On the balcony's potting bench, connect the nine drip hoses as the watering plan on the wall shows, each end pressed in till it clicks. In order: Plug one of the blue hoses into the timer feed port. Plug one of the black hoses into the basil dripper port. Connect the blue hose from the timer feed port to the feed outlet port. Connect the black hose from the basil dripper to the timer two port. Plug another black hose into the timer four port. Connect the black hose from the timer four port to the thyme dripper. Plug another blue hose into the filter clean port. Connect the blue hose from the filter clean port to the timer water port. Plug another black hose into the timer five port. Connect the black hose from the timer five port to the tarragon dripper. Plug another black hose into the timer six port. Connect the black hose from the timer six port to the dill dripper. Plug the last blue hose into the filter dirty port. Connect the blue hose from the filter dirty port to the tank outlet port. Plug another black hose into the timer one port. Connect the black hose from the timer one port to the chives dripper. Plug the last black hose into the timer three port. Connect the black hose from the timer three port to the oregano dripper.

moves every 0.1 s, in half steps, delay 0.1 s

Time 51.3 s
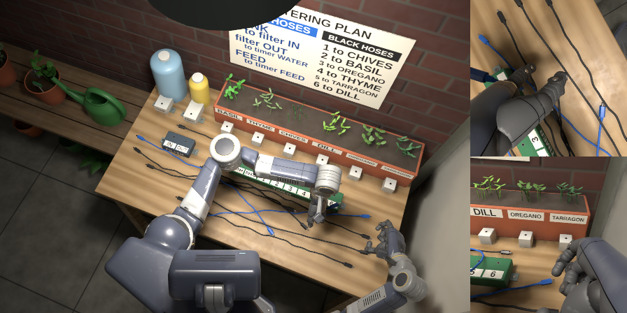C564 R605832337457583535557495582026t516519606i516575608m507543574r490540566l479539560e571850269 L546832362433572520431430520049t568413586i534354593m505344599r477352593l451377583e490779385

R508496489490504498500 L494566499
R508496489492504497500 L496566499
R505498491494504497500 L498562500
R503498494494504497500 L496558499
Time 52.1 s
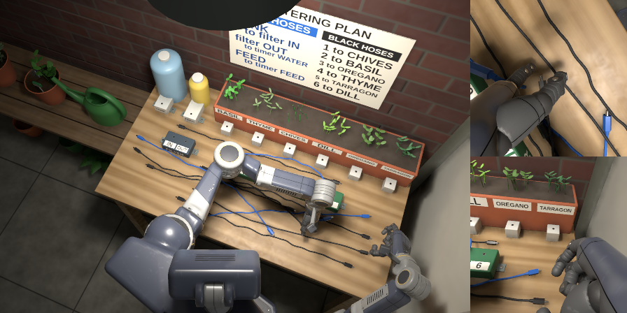C564 R608832334460586530561500579026t516519606i516575608m507544574r490540566l479539560e574848270 L546853362433571521432429521049t568413586i534354593m505344599r477352593l451377583e491790385

L496500499
hold
hold
hold
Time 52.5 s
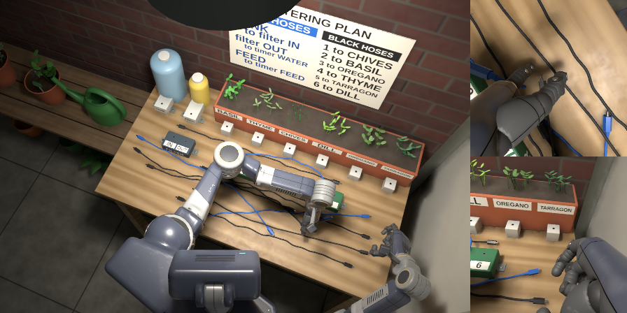C564 R608832334460586530561500579026t516519606i516575608m507543574r490540566l479539560e574848270 L545853362433571521432430521049t568413586i534354593m505344599r477352593l451377583e491790385

hold
R484502510498490498500t501504500i501495500
R472506522499480494500t501510500
R467508531499476494500i501495500
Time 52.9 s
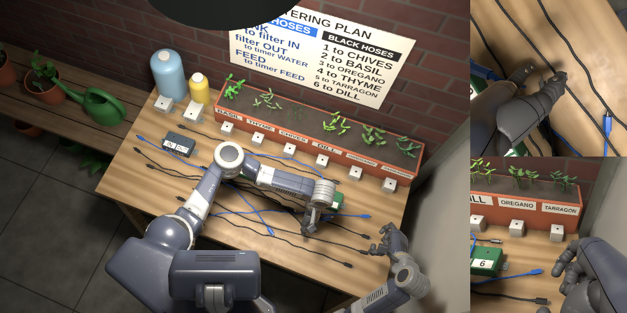C564 R606832336460587528556500583022t517521606i517572608m507543574r490540566l479539560e574848270 L545853362433571521432430521049t568413586i534354593m505344599r477352593l451377583e491790385

R465510533497474493500i500495500
R463510533497472491500t500499500i500497500 Lr501500500
R463510531499472492500t499496500i500497499m500500499r500500499l500500499
R463510531499472492500t500498500i501498500m499500500r500500499l500501500
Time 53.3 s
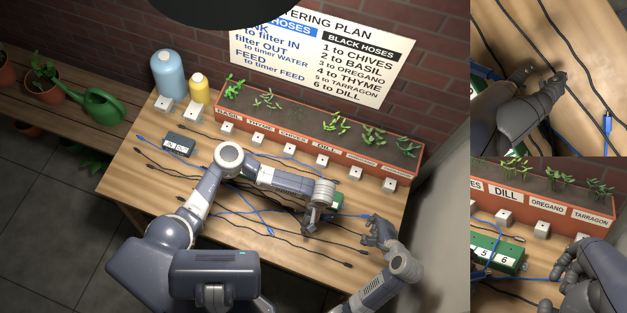C564 R598835343460590518538499592013t517527606i517567608m507543574r490540566l479539560e574848272 L545853362433571521432430521049t568413586i534354593m505344599r477352593l451377583e491790385

R463510533497472491500t500499500i500499500r500500499l501500500
R463510533497474493500t500503499i500496499m500500499r500500499l500500499 Lr500501501
R463510533499474494500t500501500i500499500m500500501r500500501l500499500 Lr500501502
R465510533499472492500t500503499i500497499m500500499r500500499 Lr500501502
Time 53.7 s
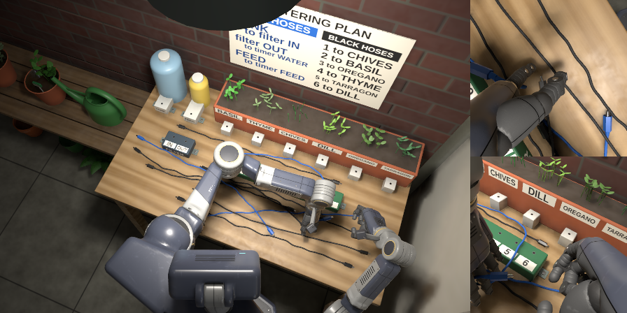C564 R591838350462592508518499598012t517527606i518565607m506543573r490540565l479539559e575846276 L545853362433571521432430521049t568413586i534354593m505344599r477353594l451377583e491790385

R463512531497472491500t501502501i500501501m500500501r500500501l500500501 Lr500502502
R459518528497478493500t500502500i500498500
R458524526499482496500i500501500
R461530518
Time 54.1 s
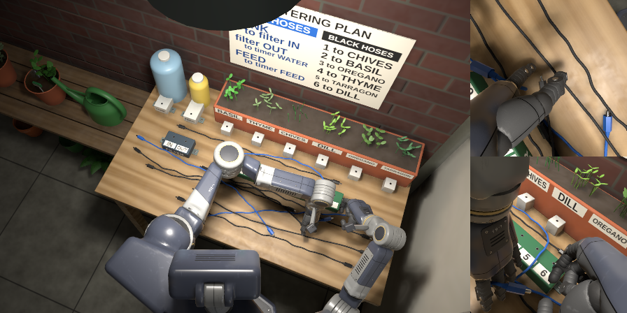C564 R581842357467594499497500600009t517529606i518564608m506543574r490540566l478539560e574845280 L545853362433571521432430521049t568413586i534354593m505344599r477355596l451377583e491790385

R468528509t500499500i500501500 Lr501500501
R480516501
R492504499500498500500 Lr501501502
hold
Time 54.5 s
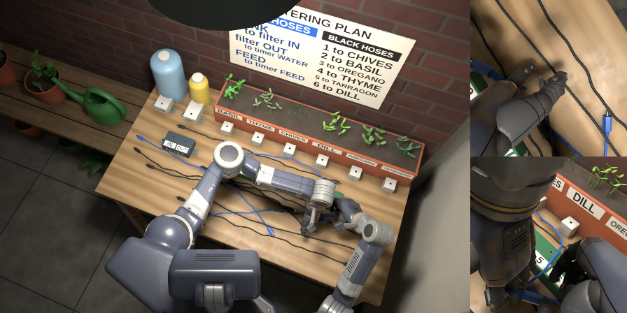C564 R577847358467594498496500600011t517529606i518565608m506543574r490540566l478539560e571847279 L545853362433571521432430521049t568413586i534354593m505344599r478354596l451377583e491790385

hold
Lr500500499
Lr500499499
hold
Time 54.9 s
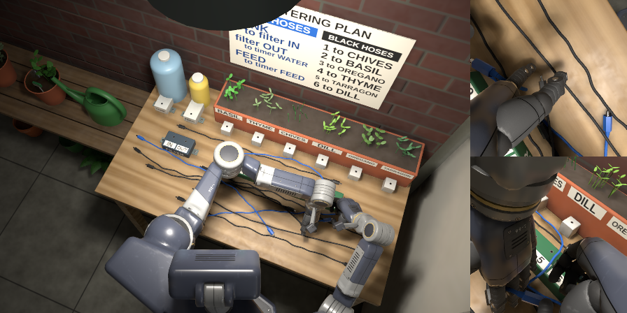C564 R577847358467594498495500600011t517529606i518565608m506543574r490540566l478539560e572847280 L545853362433571521432430521049t568413586i534354593m505344599r478355597l451377583e491790385

Lr500499499
hold
Lr499499499
R498500500
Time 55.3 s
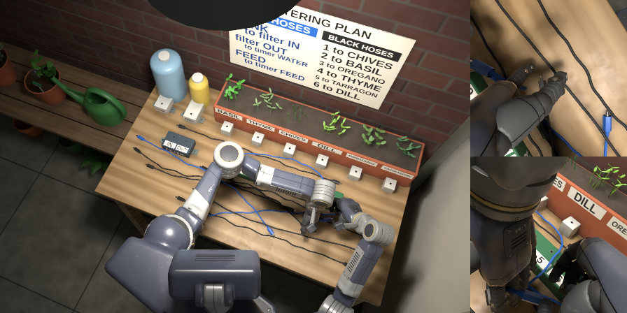C564 R577847358467594498495500600011t517529606i518565608m506543574r490540566l478539560e572847279 L545853362433571521432430521049t568413586i534354593m505344599r478354596l451377583e491790385

R496508497 Lr499499499
R495516495 Lr500499499
R493518495 Lr500499499
R492518497502502498500
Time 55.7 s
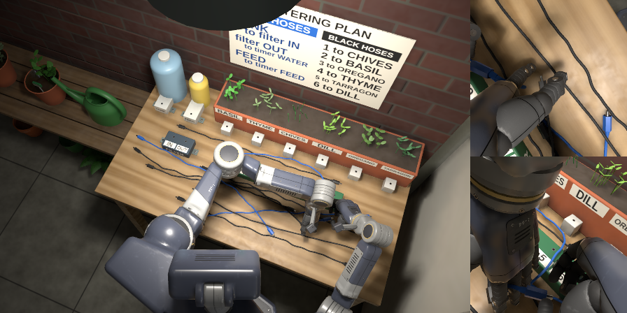C564 R577849358467594498495500600011t517529606i518565608m506543574r490540566l478539560e571848279 L545853362433571521432430521049t568413586i534354593m505344599r477352594l451377583e491790385

R494520497
R495518495
Lr499500499
hold
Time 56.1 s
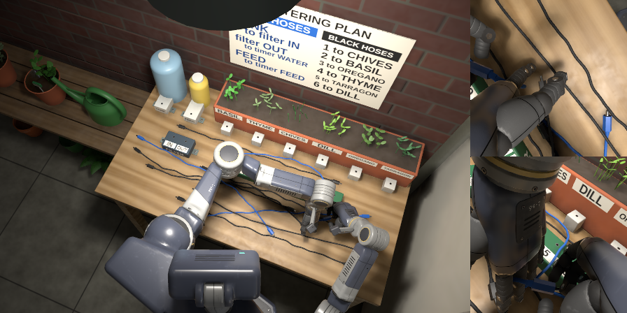C564 R576853357467595499496500600011t517529606i518565608m506543574r490540566l478539560e568850276 L545853362433571521432430521049t568413586i534354593m505344599r477352594l451377583e491790385

R498498500
hold
Rt500504500i500496500
Rt500505500i500495500
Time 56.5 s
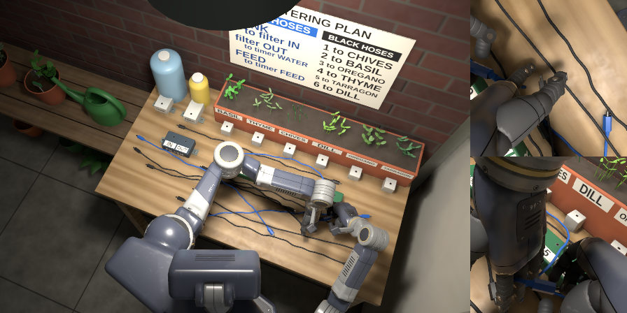C564 R576853357468595499496500600011t517529606i518565608m506543574r490540566l478539560e567850276 L545853362433571521432430521049t568413586i534354593m505344599r477352593l451377583e491790385

hold
Ri500495500
Ri500495500
Rt500502500i500495500
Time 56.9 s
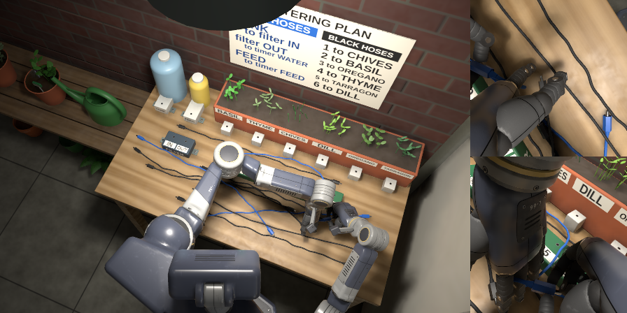C564 R576853357468595499496500600003t517533606i518559608m506543574r490540566l478539560e567850276 L545853362433571521432430521049t568413586i534354593m505344599r477352593l451377583e491790385

Rt500499500i500499499 Lr500500501
Rt501502498i501498497m500500498r500500498l500500498
Ri501497497m500500497r500500497l501500497
Rt501504498i501496498m500500497 Lr501501501
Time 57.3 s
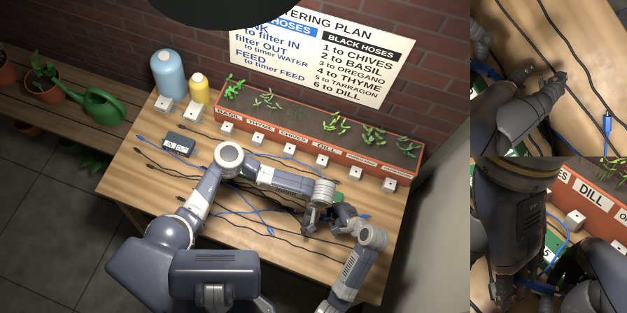C564 R576853357468595499496500600002t518534605i519558607m506543572r490540564l479539558e567850276 L545853362433571521432430521049t568413586i534354593m505344599r477352593l451377583e491790385

Rt500503499i500496499m500500497r500500497l501501497
Rm500500497r500500497
Rm500500497l500500498
R498500498i501496498m500500497r500500497l500500498 L496496499r500499499
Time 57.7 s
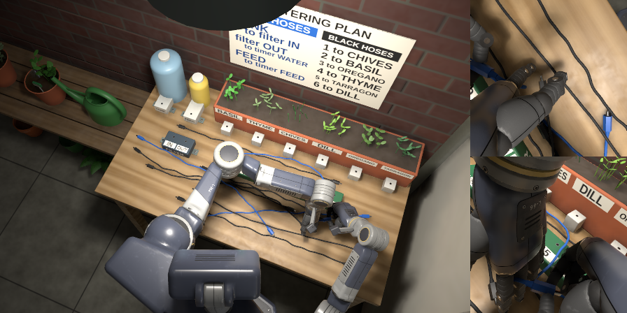C564 R576853357468595499496500600001t518534606i518557608m506543569r490540561l479540555e567850276 L545853362433571521432430521049t568413586i534354593m505344599r477353594l451377583e491790385

R498504498t500505498i501494497m500500497l500500498 L494476499
R498506500m500500497r500501497l500501498 L494454501
R498508500t500507497i501493497m500500497l500501498 L494444501
R498508498m500501498 L492444501e500472502
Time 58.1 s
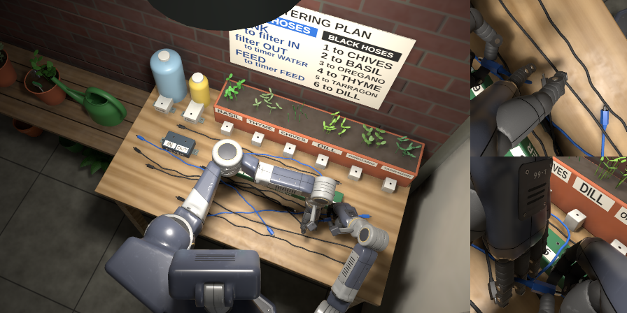C564 R576854357468595499496499600001t517534606i519557608m506543565r490541558l479540553e567851276 L545847363433571521432430521049t568413586i534354593m505344599r477352593l451377583e490788386

R498508498m500501498r500501499l500501499 L494442501e500466500
R498508500 L494442501e496468501
R498508500 L492442501e498470500
R498508500m500501500r499501499l500501499 L492442501
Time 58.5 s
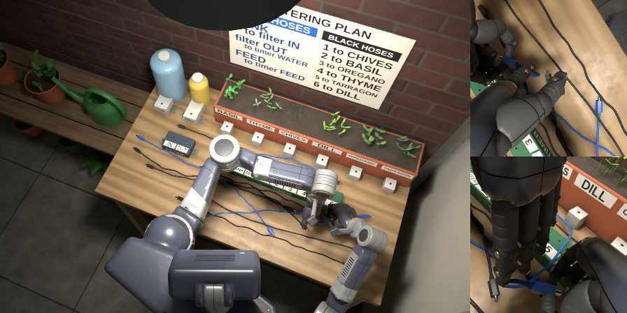C564 R576856357467595499496500600001t517535606i518557608m506544563r490542557l478541552e566851275 L544834363433571521432430521049t568413586i534354593m505344599r477352593l451377583e489781386

R498508498 L494448501
R498506498 L494456501e498470498
R498504500 L496474499e498476498
Le500490498
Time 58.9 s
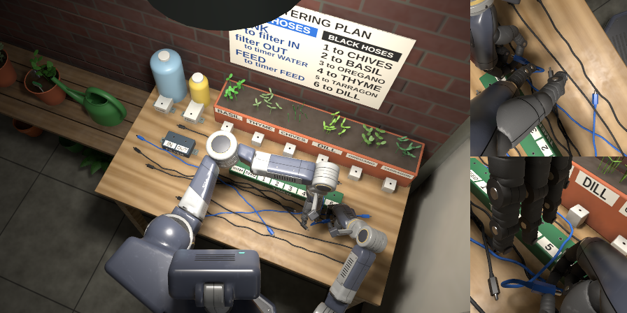C564 R576858357468595499496499600001t517535606i518557608m506545563r490542556l478542551e565851274 L542824364433571521432430521049t568413586i534354593m505344599r477352593l451377583e488775386

hold
hold
hold
Ll500499498
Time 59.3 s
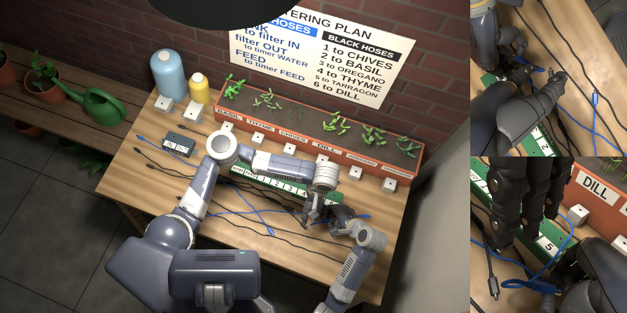C564 R576858357468595499496500600002t517535606i518557608m506545563r490542556l478542551e565852274 L543823364433571521432430521049t568413586i534354593m505344599r477352593l451377583e488773386

Lt505509506i498505506m501501501r500502502
Lt505533522i495513516m501510511r502520518l501506507
Lt485565536i492529525m501531522r507572525l511540521
Lt447586530i492529522m500538520r511600492l523574504
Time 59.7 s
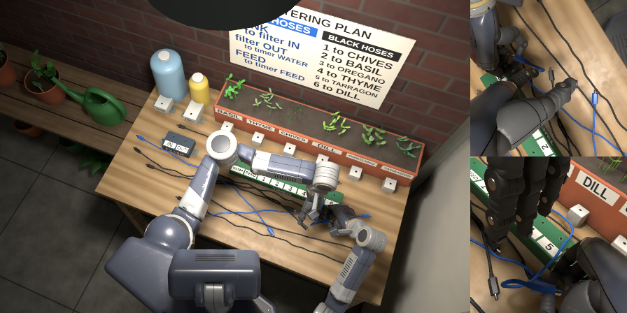C564 R576858357468595499496499600002t517535606i518557608m506545563r490542556l478542551e565852274 L543823364433571521432430521060t574432600i531363604m506352608r478365606l452382589e488773386

Lt449562517m500535512r510581456l525573469
Lt462537501i497514507r505537452l510543457
Lt485515497m500509501l506509470
Lt492508497r501501493l503499490
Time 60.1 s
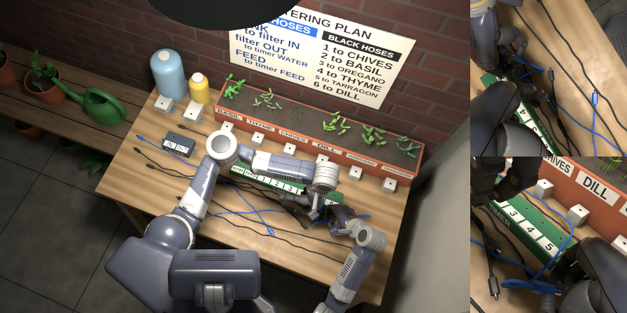C564 R576858357468595499496500600002t517535606i518557608m506545563r490542556l478542551e565852274 L542823364433571521432430521096t520507625i524391623m506391625r490460572l477462566e488774386

L498498500498500500500t496495500i500510502m500506500r500499496l501499496
R498498498502504502500 L500500502495492493500t498486501i500515501m500513500
R496496497503508507500t502506498r500501499 L501502504490484488500t500486501i500514500m500512500
R496494499503512509500 L503502505484480483500i500511500m500512500r500500499
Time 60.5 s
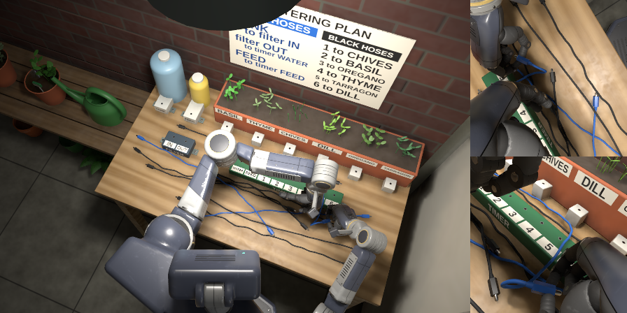C564 R576858357466594500498499600002t517535606i518557608m506545563r490542556l478542551e565852274 L543824364434574517429432520084t515503624i524406625m506402625r490460567l478461560e487774387

R496494499505514509500 L503502507483476479500t500494500i500513500m500512500
R496494499504514511500 L505504507483474479500t500499498i500513500m500512500
R496494499504514511500 L505504507483474479500t500498498i500512500m500512500
R498494500504514511500 L503506505481476479500t500490500i500512500m500512500
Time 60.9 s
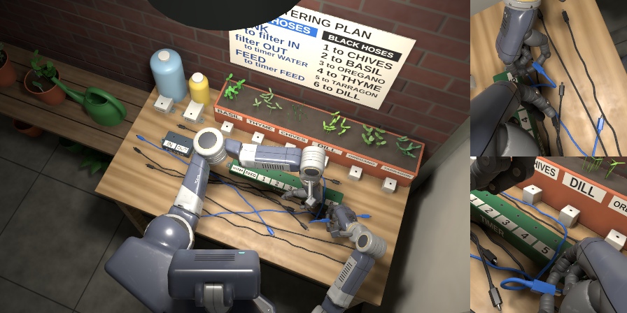C564 R575857357459591507508496600002t518535606i518557608m506545563r490543556l478542551e562853272 L545825365445584495417446513061t515495624i524421625m506417625r490460566l478461559e479779391

R496494499504514511500 L503506507481476479500t500488500i500505500m500512500e453530515
R496494497504514511500 L503504507483476481500t500489500i500505500m500505500
R496494497505514509500 L503504507483474481500t500489500m500505500
R496496497505514509500 L503506505483474479500t499500500i500501500m500501500
